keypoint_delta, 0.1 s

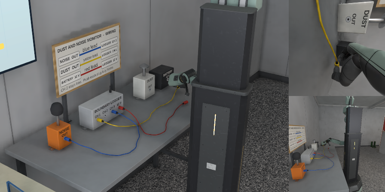R 222 1081 2461, 33 59 73, -92 2 39, 4, tips 22 40 128, 24 70 131, 8 55 75, -14 52 67. Base. Camera 1120, 0 42 91, 100 0 0

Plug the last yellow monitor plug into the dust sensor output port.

R498490482471498514477498505t502514494i503485492m500500499r500500500 B500500500
